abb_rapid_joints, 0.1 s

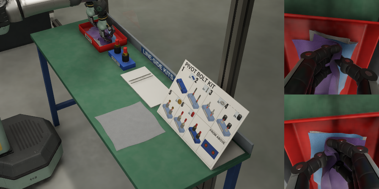R joints 95 11 -119 63 -60 8 -32, 684 -103 44, 17 0 -98, -98 3 -17, 0, tips 0 -8 143, 23 0 143, 0 8 148, -23 -4 144. L joints 96 5 -124 58 -58 13 -32, 694 77 50, 17 0 -99, 99 0 17, 0, tips 0 15 143, 23 8 143, 0 -2 147, -23 4 143. Torso joints 742. Base. Camera -161 -1881 1224, 40 65 -64, 85 -52 0
T_ROB_R: MoveAbsJ [94.7,10.6,-119.2,63.2,-60.2,8.1,-32.2], vmax, fine, tool0;
T_ROB_R: g_MoveTo 0.0;
T_ROB_R: Set_thumb [0.0,-7.7,143.2];
T_ROB_R: Set_index [23.0,-0.4,143.0];
T_ROB_R: Set_middle [0.0,8.1,148.3];
T_ROB_R: Set_ring [-23.0,-4.2,143.9];
T_ROB_L: MoveAbsJ [96.0,4.7,-123.6,58.1,-58.2,13.5,-31.7], vmax, fine, tool0;
T_ROB_L: g_MoveTo 0.0;
T_ROB_L: Set_thumb [0.0,14.8,142.9];
T_ROB_L: Set_index [23.0,7.5,142.6];
T_ROB_L: Set_middle [0.0,-2.5,147.1];
T_ROB_L: Set_ring [-23.0,4.1,143.5];
Set_torso [742.1];
Set_base [0.0,0.0,0.0];

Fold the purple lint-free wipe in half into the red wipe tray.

T_ROB_R: MoveAbsJ [95.9,11.4,-118.5,65.3,-61.2,7.9,-31.5], vmax, fine, tool0;
T_ROB_R: Set_thumb [0.0,4.2,137.2];
T_ROB_R: Set_index [23.0,0.0,143.7];
T_ROB_R: Set_middle [0.0,-6.9,142.2];
T_ROB_R: Set_ring [-23.0,-6.3,142.9];
T_ROB_L: MoveAbsJ [97.5,5.8,-123.2,61.4,-58.7,12.9,-30.3], vmax, fine, tool0;
T_ROB_L: Set_thumb [0.0,6.1,139.6];
T_ROB_L: Set_index [23.0,7.6,142.4];
T_ROB_L: Set_middle [0.0,7.1,142.8];
T_ROB_L: Set_ring [-23.0,4.9,143.1];
Set_torso [743.1];
Set_base [0.0,0.1,0.0];
